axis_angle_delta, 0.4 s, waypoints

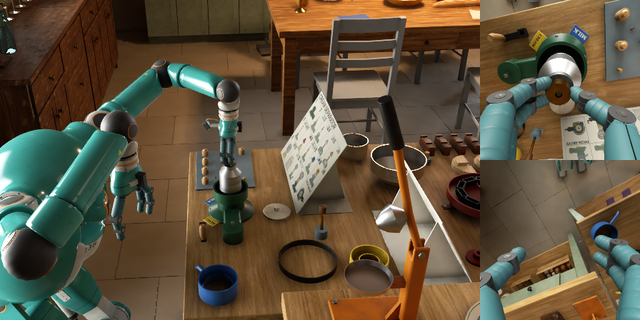R 357 -203 1113, 0 1 -100, 17 99 1, 86, tips 0 -53 145, 12 51 147, -12 51 147. L 447 374 947, 0 -3 -100, -2 100 -3, 20, tips 0 19 145, 12 -18 147, -12 -19 146. Base. Camera 808 -1148 1871, -18 84 -51, 98 20 -2

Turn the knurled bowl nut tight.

right position: 0.0 0.0 0.0; gripper: 8.7; thumb: 0.0 0.0 0.0; index: 0.0 0.1 0.0; middle: 0.0 0.0 0.0
left position: 0.2 0.0 0.0; rotation: 0.00 -0.01 -1.00 53.2; gripper: 0.4; thumb: 0.0 -2.8 -1.4; index: 0.0 2.3 -1.0; middle: 0.0 2.1 -1.0
base: 0.0 0.0 0.0
